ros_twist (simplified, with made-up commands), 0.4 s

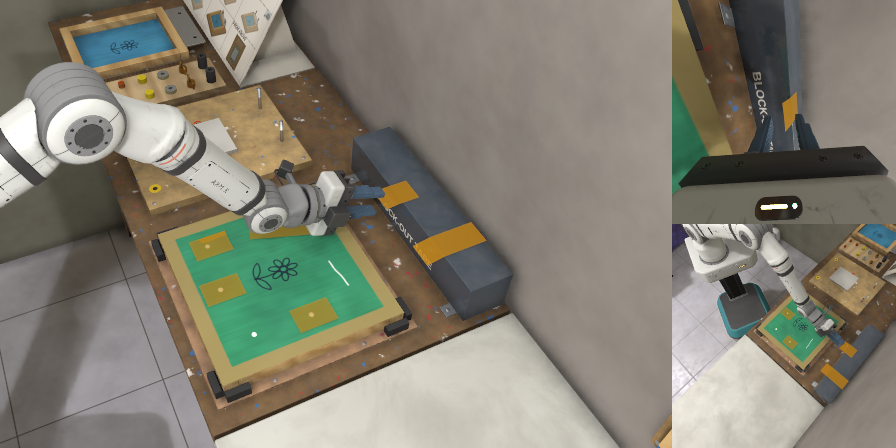R 786 378 89, 86 37 -35, 32 13 94, 32. Base. Camera 641 -498 990, 6 67 -74, 100 -6 3

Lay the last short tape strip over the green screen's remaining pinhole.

twist: {linear: {x: 0.028, y: 0.012, z: 0.004}, angular: {x: 0.00, y: 0.00, z: 0.00}}
gripper: {position: 0.000}
cmd_vel: {linear: {x: 0.000, y: 0.000}, angular: {z: 0.000}}
